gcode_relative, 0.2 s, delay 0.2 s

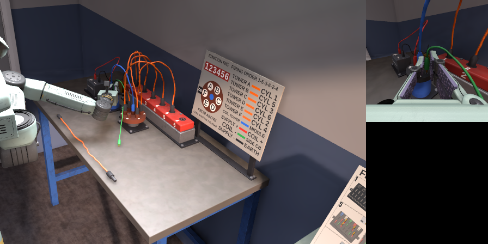R 735 456 131, 56 83 -1, 83 -56 2, 12. Base. Camera 126 -1114 909, 47 73 -50, 86 -51 7

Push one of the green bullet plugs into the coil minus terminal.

G91 G1 X-0.3 Y0.1 Z-2.4 A0.0 B0.0 C0.0 S0.0
